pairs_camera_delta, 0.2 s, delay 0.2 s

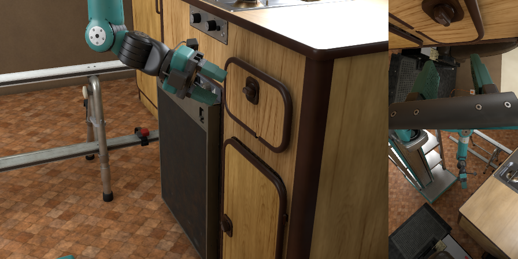R 44 -90 1005, 90 43 -8, 31 -75 -58, 50. Camera 1056, -1 -90 -43

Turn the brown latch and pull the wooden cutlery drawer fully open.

position x=+40 y=+8 z=+23 rotation rx=+2.5 ry=+2.4 rz=-5.0 grip=-3
